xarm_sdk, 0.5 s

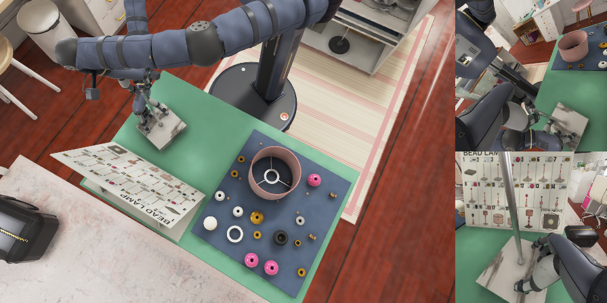R 552 33 42, -13 57 -81, 97 23 1, 55, tips 20 -1 125, 17 95 126, 6 43 73, -10 41 64, -21 39 58. L 546 52 306, 0 0 -100, 94 -33 0, 2, tips 18 -35 124, 16 -59 126, 6 -45 63, -10 -43 56, -22 -42 51. Base. Camera 602 554 1081, -18 -24 -95, -80 60 0
right.set_servo_cartesian([552.5, 33.4, 41.6, 179.2, -35.7, 104.0])
right.set_gripper_position(488)
right.move_thumb(20.0, -0.7, 125.1)
right.move_index(16.5, 95.3, 126.2)
right.move_middle(6.2, 43.4, 72.6)
right.move_ring(-9.9, 40.8, 64.3)
right.move_little(-20.9, 39.2, 58.2)
left.set_servo_cartesian([546.1, 52.3, 305.6, 180.0, 0.1, 70.9])
left.set_gripper_position(16)
left.move_thumb(18.1, -34.9, 124.3)
left.move_index(15.7, -58.5, 125.8)
left.move_middle(6.5, -45.0, 62.5)
left.move_ring(-10.4, -42.6, 55.9)
left.move_little(-22.0, -42.2, 50.8)
base.move(0.0, 0.0, 0.0)

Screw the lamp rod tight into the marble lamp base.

right.set_servo_cartesian([549.8, 33.2, 30.0, 179.9, -35.0, 103.5])
right.set_gripper_position(500)
right.move_thumb(14.9, -2.1, 124.6)
right.move_index(15.4, 95.0, 125.8)
right.move_middle(6.2, 43.4, 72.3)
right.move_ring(-9.9, 40.9, 63.6)
right.move_little(-20.9, 39.2, 57.8)
left.set_servo_cartesian([548.4, 53.3, 304.1, 180.0, 0.0, 127.8])
left.set_gripper_position(63)
left.move_thumb(15.3, -30.6, 124.3)
left.move_index(14.8, -62.5, 125.7)
left.move_middle(6.5, -43.7, 71.3)
left.move_ring(-10.4, -40.5, 63.4)
left.move_little(-20.9, -39.7, 57.2)
